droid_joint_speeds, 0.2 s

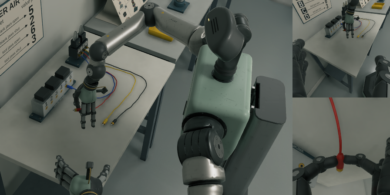R joints 83 39 -99 102 -62 -16 12, 562 -138 74, 24 16 -96, -73 68 -7, 7, tips 0 -14 127, 23 87 141, 0 10 130, -23 83 143. L joints -38 60 54 130 -61 36 137, 399 287 321, 39 -84 -37, -92 -35 -18, 126, tips 0 76 145, 23 -74 147, 0 -74 147, -23 -74 147. Torso joints 812. Base. Camera 178 942 1333, 7 -71 -70, -97 -22 12

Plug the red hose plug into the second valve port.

[-0.09, -0.15, 0.20, -0.54, -0.13, 0.19, 1.13, 1.00, 0.000, 0.000, 0.000, 0.000, 0.000, 0.000, 0.000, 0.000, 0.000, 0.000, 0.000, 0.000, 0.00, 0.00, 0.00, 0.00, 0.00, 0.00, 0.00, 0.00, 0.000, 0.000, 0.000, 0.000, 0.000, 0.000, 0.000, 0.000, 0.000, 0.000, 0.000, 0.000, 0.000, 0.000, 0.000, 0.00]
